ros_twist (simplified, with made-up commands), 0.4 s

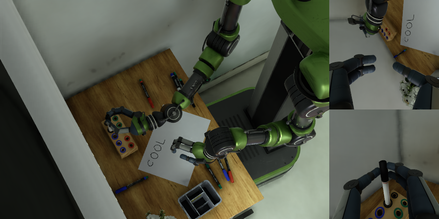R 624 -118 164, 81 -58 0, -58 -81 -8, 11, tips 0 -15 145, 12 13 146, -12 14 146. L 455 125 230, 66 -48 -58, -31 52 -79, 33, tips 0 26 130, 12 -24 131, -12 -25 131. Base. Camera 680 572 1962, -14 -33 -93, -91 40 -1

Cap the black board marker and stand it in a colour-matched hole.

right_twist: {linear: {x: 0.003, y: 0.006, z: -0.053}, angular: {x: -0.05, y: 0.03, z: 0.00}}
right_gripper: {position: 0.000}
right_thumb: {thumb_x: 0.000, thumb_y: 0.000, thumb_z: 0.000}
right_index: {index_x: 0.000, index_y: 0.000, index_z: 0.000}
right_middle: {middle_x: 0.000, middle_y: 0.000, middle_z: 0.000}
left_twist: {linear: {x: 0.000, y: 0.000, z: 0.000}, angular: {x: 0.00, y: 0.00, z: 0.00}}
left_gripper: {position: 0.024}
left_thumb: {thumb_x: 0.000, thumb_y: -0.003, thumb_z: -0.001}
left_index: {index_x: 0.000, index_y: 0.010, index_z: -0.001}
left_middle: {middle_x: 0.000, middle_y: 0.004, middle_z: -0.001}
cmd_vel: {linear: {x: 0.000, y: 0.000}, angular: {z: 0.000}}
